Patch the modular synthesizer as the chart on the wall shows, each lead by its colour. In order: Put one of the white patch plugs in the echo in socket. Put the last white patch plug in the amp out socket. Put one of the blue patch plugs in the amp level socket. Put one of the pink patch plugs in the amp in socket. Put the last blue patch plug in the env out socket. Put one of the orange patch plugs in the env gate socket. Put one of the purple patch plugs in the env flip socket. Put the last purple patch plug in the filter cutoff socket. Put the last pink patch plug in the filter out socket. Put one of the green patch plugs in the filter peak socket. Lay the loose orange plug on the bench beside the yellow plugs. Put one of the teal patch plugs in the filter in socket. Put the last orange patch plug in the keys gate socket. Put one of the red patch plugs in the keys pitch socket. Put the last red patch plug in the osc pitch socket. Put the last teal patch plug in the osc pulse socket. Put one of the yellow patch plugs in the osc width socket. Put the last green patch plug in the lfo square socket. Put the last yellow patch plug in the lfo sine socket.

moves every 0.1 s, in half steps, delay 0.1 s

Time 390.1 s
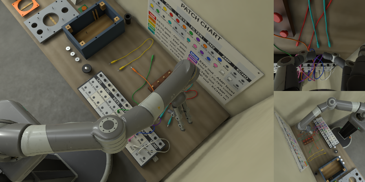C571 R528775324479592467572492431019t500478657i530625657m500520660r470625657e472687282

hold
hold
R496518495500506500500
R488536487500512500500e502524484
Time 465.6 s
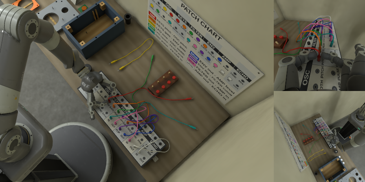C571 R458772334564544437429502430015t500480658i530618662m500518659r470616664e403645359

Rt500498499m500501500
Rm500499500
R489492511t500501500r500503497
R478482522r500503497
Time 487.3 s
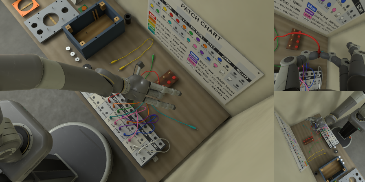C571 R513726333575565511555448435003t500485659i530596676m500511661r470595676e407603300

R412530518532548498500
R407538520529550497500
R401542522526550496500
R396548524520552492500
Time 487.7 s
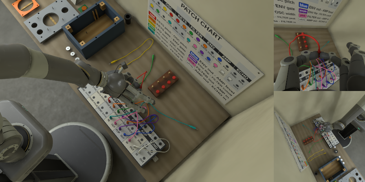C571 R493732336578562498524467409003t500485659i530596676m500511661r470595676e402603305

R387552526516552487500
R382554528513550480500
R382556528511550474500
R394558525508548471500
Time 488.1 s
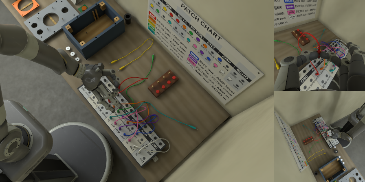C571 R471741340580556478488479403003t500485659i530596676m500511661r470595676e398610325

R411558520505546470500
R439552514507546469500
R467544509510542472500e478584575
R488548503509528484500
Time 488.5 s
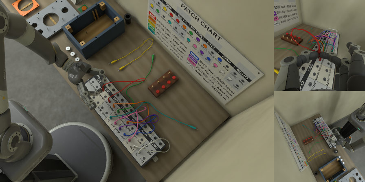C571 R450753343577538449447495415003t500485659i530596676m500511661r470595676e388630352

R500556496
R501552493
R502540495
R503522497t500518487i500498501m500472480r500499501
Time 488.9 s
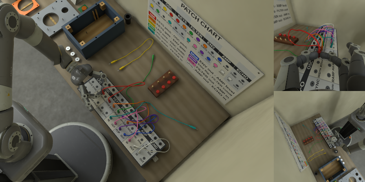C571 R450764342575535444440500420003t500485659i530596676m500511661r470595676e388643361

Rt500515489i500496502m500477484r500496502
Rt500512492i500493503m500482489r500494502
Rt500510493i500496501m500485491r500497501
Ri500500499
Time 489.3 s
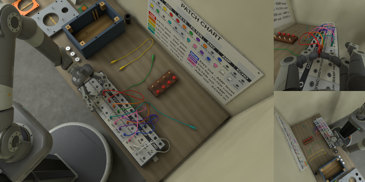C571 R450766342575536444440500420003t500485659i530591678m500511661r470591678e388645362

Ri500503499r500503499
hold
Ri500503499
hold
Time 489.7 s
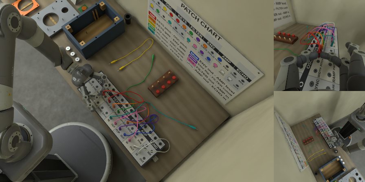C571 R450766342575536444440500420003t500485659i530593677m500511661r470593677e388645362

hold
hold
hold
hold
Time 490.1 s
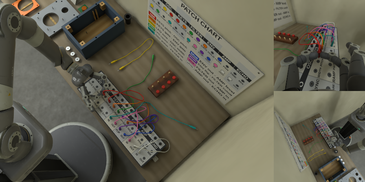C571 R450766342575536444440500420003t500485658i530594676m500511661r470593677e388645362

Rr500502499
hold
hold
hold
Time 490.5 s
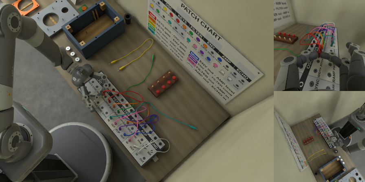C571 R450766342575536444440500420003t500485658i530594676m500511661r470594676e388645362

hold
R499516503497500497500
R499530503495500493500
R499528503
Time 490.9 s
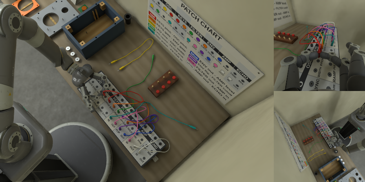C571 R450769342575534443440499420003t500485658i530594676m500511661r470595676e388647363

R500518500499498498500
R503512497
R504510499t500511492m500482489
R502508499t500513491m500480487
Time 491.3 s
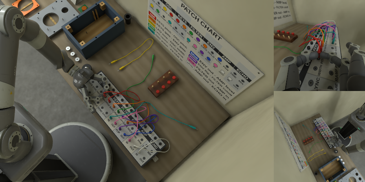C571 R450772342576532444441500420003t500485658i530594676m500511661r470596676e387653367

R502506499t500515490m500477485
R500506500t500517488m500475482
R501508502t500518487m500472480
R501508502t500519486m500471478
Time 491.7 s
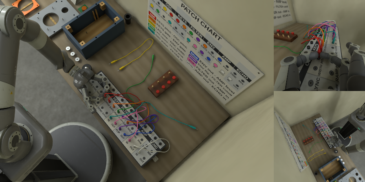C571 R450773342576532444441499420003t500485658i530594676m500511661r470597675e387654367

R500508500
R500508500
R500510500e505504502
hold
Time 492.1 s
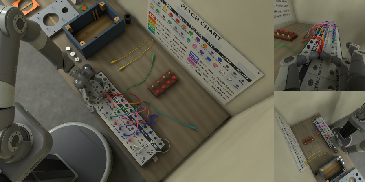C571 R450774342576532444441499419003t500485658i530594676m500511661r470598675e387654367

R500512500t500519487
R500512500
hold
hold
R503500501500500500500
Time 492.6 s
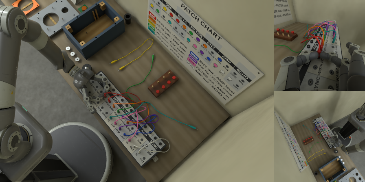C571 R450774342576532444441498419003t500485659i530594676m500511661r470598675e388654367

hold
R502502499
hold
R500500500500500500500
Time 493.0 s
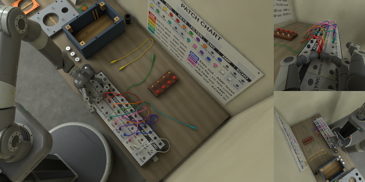C571 R450774342576533444441498419003t500485659i530594676m500511661r470598675e388654367

hold
hold
hold
Rt500518487m500472479
Rt500509494m500485491r500498501
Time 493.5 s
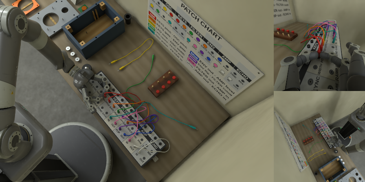C571 R450774342576533444442497419003t500485659i530594676m500511661r470598675e388654367

Rt500499500m500499500r500500501
Rt500498500m500502500r500499500
Rt500497500m500503500r500499500
Rt500496500m500505500r500499500
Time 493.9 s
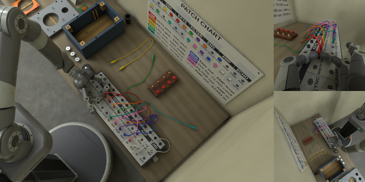C571 R450774342576533444441497419004t500484659i530594676m500511661r470599675e388654367

Ri500510495m500506500r500509496
Ri500519489m500504499r500514492
Rt500500499i500520488m500502499r500521486
Ri500518488m500500499
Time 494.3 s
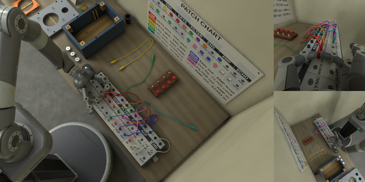C571 R450774342576533444441498419013t500481659i530607669m500517661r470609669e388654367

Ri500513491r500511491
R502500499503502501500i500508494r500505495
R505498496508502503500i500504497r500503497
R506492493510502504500r500502498
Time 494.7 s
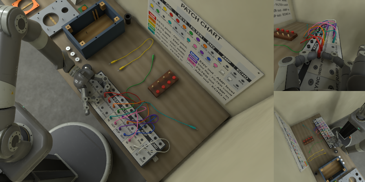C571 R450774342575534444441499419013t500481658i530624658m500517660r470623658e388654367

R506484493510502509500
R505482496510502509500i500501499
R505486496507500508500r500501500
R505490496504500505500i500502498
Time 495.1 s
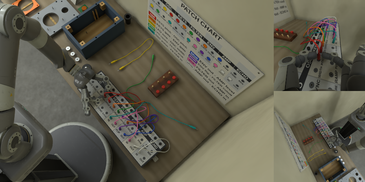C571 R451771341573542446440501420013t500481658i530623659m500517660r470624657e391646362

R502496499
hold
Ri500503497
Rt500501500i500502498m500499500
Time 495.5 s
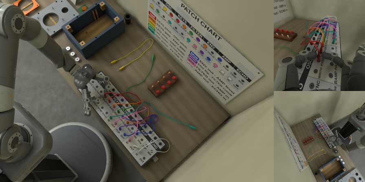C571 R452770341572544447440501420013t500481658i530623659m500517660r470625657e393643360

Rt500505500m500495500
hold
Rt500505500m500495500
Rt500504500m500495500
Rt500499500m500499500
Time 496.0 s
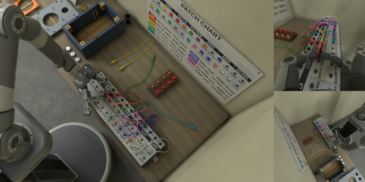C571 R452770341572544446440501420004t500485658i530622660m500512660r470625657e393643360

Rt500506496i500501499m500488493r500498502
Rt500514491i500497502m500478485r500494505
Rt500518488i500494505m500472480r500491508
R500502500i500493505r500492506
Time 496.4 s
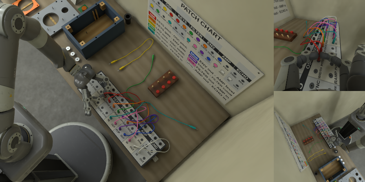C571 R452770341572544446440501420000t500486657i530619662m500510659r470623659e393643360

R500508500t500517489i500495504r500492506
R500512500i500496503r500492506
R498516501i500499501r500492505
R498518501r500492505
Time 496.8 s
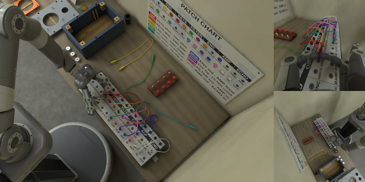C571 R452771341572544446440501420000t500487657i530609670m500509659r470612667e393644361

R500518500
R500518500i500499500r500494503
R498520501
R498522501i500498501r500495502
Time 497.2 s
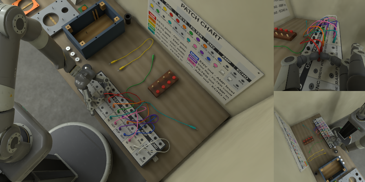C571 R452772341572544446440502420000t500487656i530608670m500509659r470604672e393645362

Ri500494503r500495502
R498516501r500495502
R498508501i500495503r500496502
R497506499i500495503
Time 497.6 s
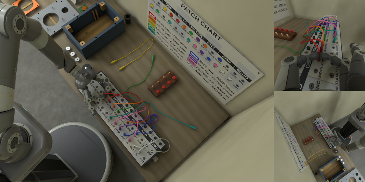C571 R452772341572544447440502420000t500487656i530603673m500509659r470598675e393645362

hold
Ri500498501
hold
R500500500
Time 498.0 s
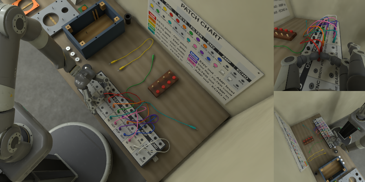C571 R452772341572544447440501420000t500487657i530598675m500509659r470597675e393645361

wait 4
R500500500
hold
hold
hold
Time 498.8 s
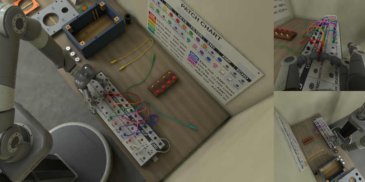C571 R452772341572544446440501420000t500487657i530598675m500509659r470597675e392645361

Rt500516490m500474482r500499501
Rt500509494i500509495m500484489r500506497
Rt500499499i500520487m500499498r500521487
Rt500492501m500509501r500519488
Rt500492501i500514490m500510501r500516489
Rt500493501i500510491m500509501r500511491
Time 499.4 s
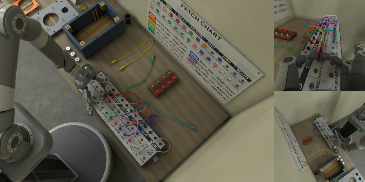C571 R452772341572544446440501420008t500483657i530616664m500514659r470615664e392645361

Rt500497501m500503501
Ri500503497
R496498501i500503497m500499500
R485492510t500501500i500503497
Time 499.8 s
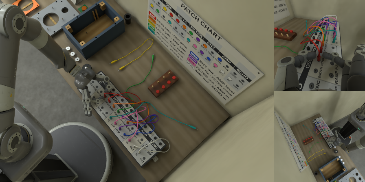C571 R452772341572544446440501420018t500478658i530620661m500519660r470624657e392645361

R474480521
R472458526i500503497
R483436526i500503497
R512414519499496503500i500506494
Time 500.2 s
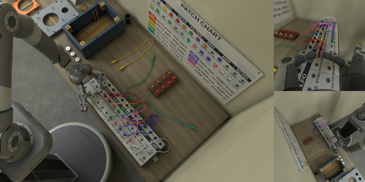C571 R447765346572544447440501420016t500479658i530618663m500519660r470624657e389640360

R547406509499486507500
R583416497499468518500e541408404
R607430487496454523500e555408383
R620436482494448524500
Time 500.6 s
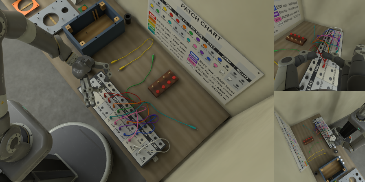C571 R460746348576551459455495411016t500479658i530619662m500519660r470624657e392622344

R623440483490446519500
R623440485486444514500
R623442483482444509500
R619448480479444506500
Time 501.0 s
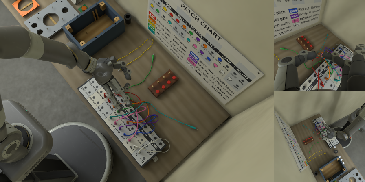C571 R487733345580559486495483402016t500479658i530619662m500519660r470624657e400607318

R613462481475446503500
R604486474469450504500
R591512468465452505500
R574534464464454508500
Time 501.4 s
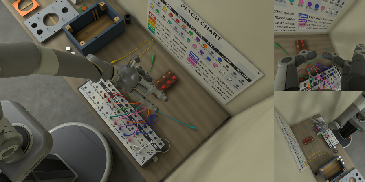C571 R511727340579561504534462414016t500479658i530619662m500519660r470624657e406604307

R560546461463456510500
R548552464464456512500
R544554465464454512500
R544554465466454511500
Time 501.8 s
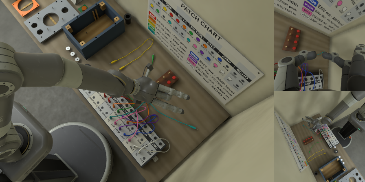C571 R524737332571569512562445444016t500479658i530619662m500519660r470624657e417609305

R543554463465456510500
R542552466465454510500
R541550468465454510500
R541548468467454509500
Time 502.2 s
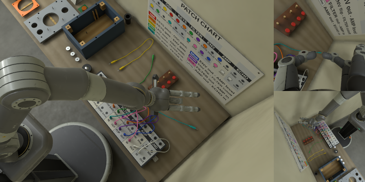C571 R532747326562577514578441481016t500479658i530619662m500519660r470624657e431616300

R539546469467454509500
R539544469466456507500
R538544472466456507500
R537544474466454507500
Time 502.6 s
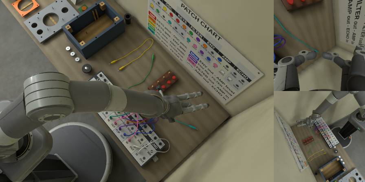C571 R542759318550586512580448530016t500479658i530619662m500519660r470624657e442624294

R536544473465454505500
R536542473464456506500
R535542475464456506500
R535542475464456506500
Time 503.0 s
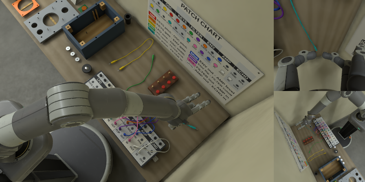C571 R550769312543590504565467569016t500479658i530619662m500519660r470624657e452635292

R533540476464460506500
R527532481470466506500
R519524488478476504500
R510510492489488500500
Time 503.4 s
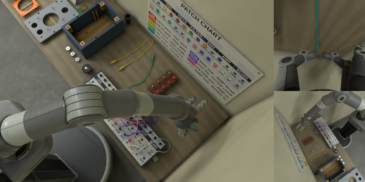C571 R557777307538592493542489590016t500479658i530619662m500519660r470624657e459646294

R502502499497498499500
hold
hold
R507516497500502500500
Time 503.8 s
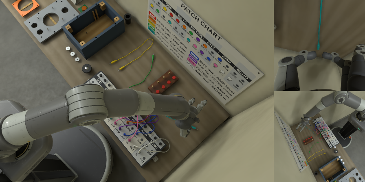C571 R558778306538592492540492591016t500479658i530619662m500519660r470624657e460648296

R513532495499504498500
R517542493499504498500
R517544495500504500500
R511536496
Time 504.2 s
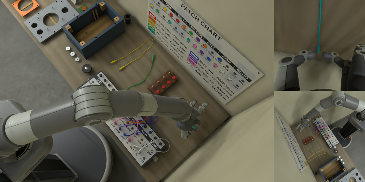C571 R561785305538592490542492590016t500479658i530619662m500519660r470624657e462654297

R504524499
R502514499499500498500
R500512500
hold
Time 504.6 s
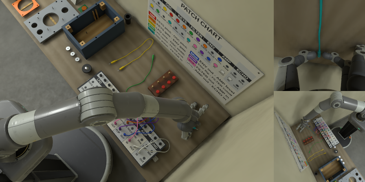C571 R562790304539592490543492590016t500479658i530619662m500519660r470624657e464659297

Ri500506494
Ri500507494
Ri500507493
Rt500503501i500505495m500496500
Rt500504501i500502498m500495500
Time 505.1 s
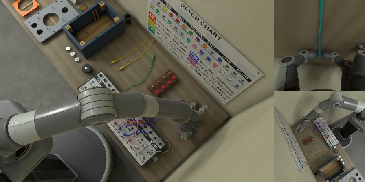C571 R562790304539592490543492590016t500480657i530623658m500519660r470624657e464660298

Ri500502498m500495500
Rt500504500m500495500
Rt500503500m500495500
Rt500503500m500495500
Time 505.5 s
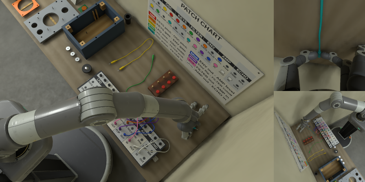C571 R562790304539592489543492590006t500484658i530622660m500513660r470624657e464660298

Rt500500499m500496498
Rt500501498i500501499m500495496r500496503
Rt500503498i500499500m500494496r500494505
R498500501m500495498
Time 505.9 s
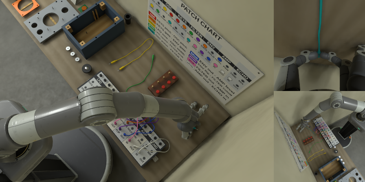C571 R562790304539592490543492590004t500484658i530621660m500511661r470624657e464660298

R498496501t500504499i500499500m500494498r500496503
R499490498i500499500m500493497r500495504
R499484498t500505498m500493496r500495504
R500478500t500506497i500502499m500492495r500495504
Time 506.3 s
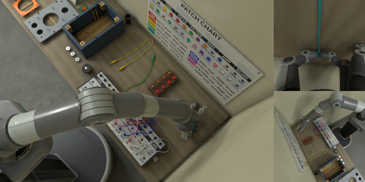C571 R562789305539592490543492590004t500484658i530616665m500511661r470617663e464659297

R501474502i500501499m500491495r500493505
R501470502i500499501r500492505
R500474500i500495504r500492505
R499484498i500493505r500492505
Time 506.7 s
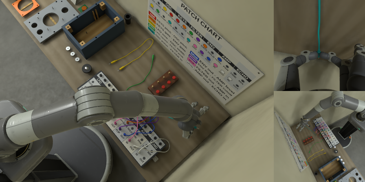C571 R562784305539592490543492590003t500484658i530614666m500511660r470609669e463655297

Ri500495503r500492505
Rr500493504
hold
R496494501t500507496m500489494
